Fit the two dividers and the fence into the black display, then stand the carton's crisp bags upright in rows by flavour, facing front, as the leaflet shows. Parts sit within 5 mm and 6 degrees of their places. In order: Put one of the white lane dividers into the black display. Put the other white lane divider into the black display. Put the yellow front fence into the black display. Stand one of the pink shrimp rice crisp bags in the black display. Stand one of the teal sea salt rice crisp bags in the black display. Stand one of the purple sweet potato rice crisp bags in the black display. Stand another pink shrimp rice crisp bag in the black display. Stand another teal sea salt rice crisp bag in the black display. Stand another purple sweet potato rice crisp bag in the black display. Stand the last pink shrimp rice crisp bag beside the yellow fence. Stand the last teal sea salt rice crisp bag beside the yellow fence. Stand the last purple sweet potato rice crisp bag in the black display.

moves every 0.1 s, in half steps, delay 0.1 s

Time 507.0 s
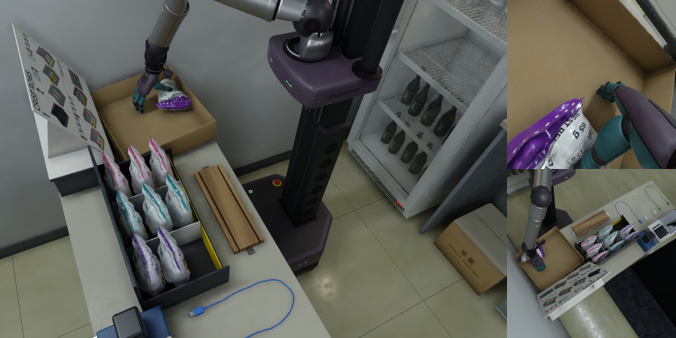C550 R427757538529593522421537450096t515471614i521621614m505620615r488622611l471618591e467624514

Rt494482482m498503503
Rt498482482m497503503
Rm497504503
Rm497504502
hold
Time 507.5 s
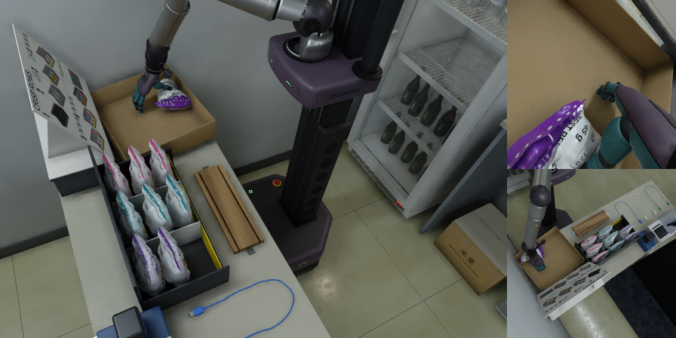C550 R427757538529593521420535452096t510470612i521621614m505620616r488622611l471618591e467624515

Rt502482483m497504501
Rm497505501
Rt503482483
Rt503482483
Rt503482483m496505501
Rt503482483m496506500
hold
Rt503483483
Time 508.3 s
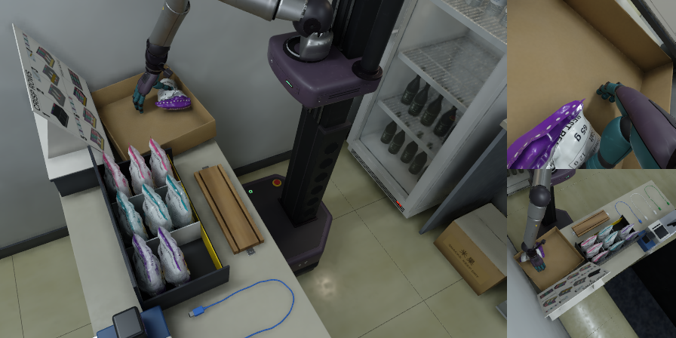C550 R427757538529594520420535452096t511470612i521621614m504621616r488622611l471618591e467624515

hold
hold
Rt503482483
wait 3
Rm498503501
hold
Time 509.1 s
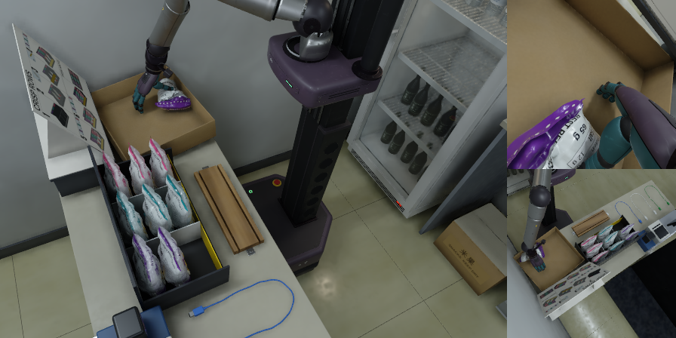C550 R427757538529593520420535452096t513470612i521621614m503623615r488622611l471618591e467624515

hold
Rm498502501
hold
Rt501483483
Rt500483483m498501502
Rm499501502
hold
Rm499500503
Rt499483483
hold
Rm499499503
Rt498483483
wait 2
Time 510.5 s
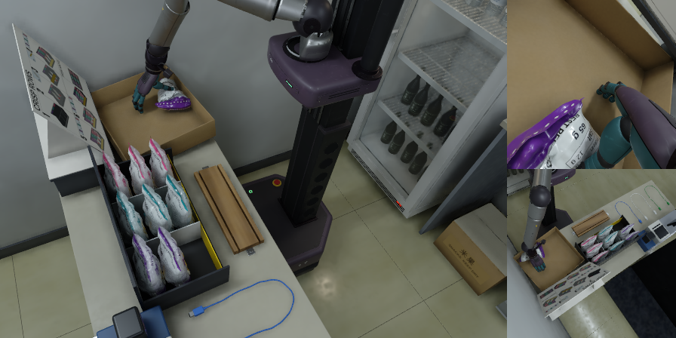C550 R427757538529593521420535452096t514470612i521621614m503623614r488622611l471618591e467624515

Rm500498504
hold
hold
hold
Rm500498504
Rm500497504
Rt497483483
hold
hold
Rm500496504
hold
hold
hold
hold
Rm500495504
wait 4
Rm500495504
Rm500494504
